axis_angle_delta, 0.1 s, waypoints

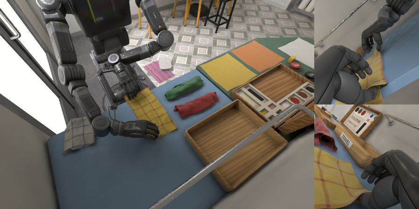R 682 -86 28, 32 52 -79, 42 67 62, 25, tips 15 27 125, 21 67 126, 4 67 125, -13 67 121, -27 69 110. L 438 -84 27, 64 -3 -76, -76 4 -64, 25, tips 15 -27 125, 21 -67 125, 4 -67 125, -13 -68 122, -28 -69 109. Base. Camera 948 -206 663, -50 28 -82, 52 85 -2

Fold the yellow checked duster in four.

right position: -0.4 -1.4 0.0; rotation: -0.91 -0.26 -0.32 0.1; gripper: 2.6; thumb: 0.0 0.0 0.0; index: 0.0 0.0 0.0; middle: 0.0 0.0 0.0; ring: 0.0 0.0 0.0; little: -0.1 0.0 0.0
left position: -0.4 -1.1 0.1; rotation: -0.55 0.18 -0.82 0.5; gripper: 2.5; thumb: 0.0 0.0 -0.1; index: -0.1 -0.1 0.0; middle: 0.0 -0.1 0.0; ring: 0.0 0.0 0.0; little: 0.0 0.0 0.0
base: 0.0 0.0 0.0
